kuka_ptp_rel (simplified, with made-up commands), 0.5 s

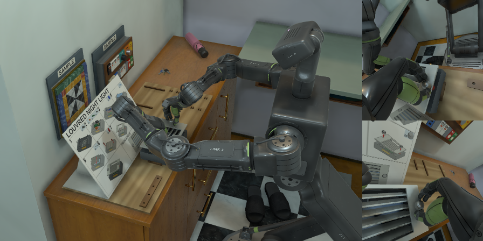R joints 74 29 -80 109 40 -113 109, 495 -139 95, 4 -3 -100, 76 -65 5, 30, tips 15 24 124, 23 69 125, 6 69 125, -10 40 61, -22 40 55. L joints 79 8 -72 47 109 -101 -98, 505 24 97, -3 -2 -100, 76 65 -4, 24, tips 17 -28 123, 23 -66 125, 7 -67 125, -10 -41 58, -22 -40 53. Torso joints 355. Base. Camera 59 1225 1181, 22 -76 -61, -96 -29 2

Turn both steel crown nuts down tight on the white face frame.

R: PTP_REL {A1 4.27, A2 13.67, A3 -5.20, A4 8.60, A5 2.10, A6 28.83, A7 -27.65}
R: GRIP(30.0)
R: SET_ring({ring_x 0.1, ring_y 0.3, ring_z 2.4})
R: SET_little({little_x 0.8, little_y -0.9, little_z 2.5})
L: PTP_REL {A1 -5.35, A2 14.77, A3 3.08, A4 25.95, A5 -5.32, A6 23.57, A7 38.22}
L: GRIP(23.9)
L: SET_middle({middle_x 0.0, middle_y -0.9, middle_z 0.0})
L: SET_ring({ring_x 0.0, ring_y 0.1, ring_z 1.7})
L: SET_little({little_x -0.3, little_y -0.1, little_z 1.5})
